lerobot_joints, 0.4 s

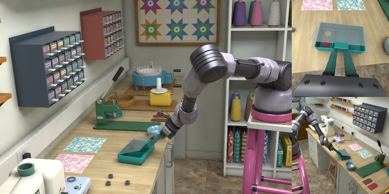R joints 26 71 -47 131 155 54 52, 354 -623 73, 0 -70 -71, -100 -1 0, 18. Camera 1855 -51 801, -89 -35 -29, -36 93 -3
{"j1.pos": 26.4, "j2.pos": 71.2, "j3.pos": -46.8, "j4.pos": 131.5, "j5.pos": 155.2, "j6.pos": 53.6, "j7.pos": 51.6, "grip.pos": 22}

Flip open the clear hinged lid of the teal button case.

{"j1.pos": 28.3, "j2.pos": 61.6, "j3.pos": -50.2, "j4.pos": 130.0, "j5.pos": 148.2, "j6.pos": 44.9, "j7.pos": 54.3, "grip.pos": 22}
